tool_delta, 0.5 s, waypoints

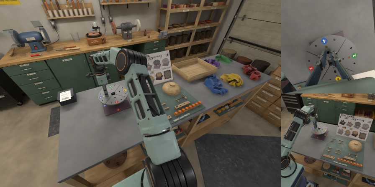R -261 584 626, 0 100 0, -37 0 93, 18. Base. Camera 716, 0 68 73, 100 0 0

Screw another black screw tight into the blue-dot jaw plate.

R500500500500500385500 B501500500
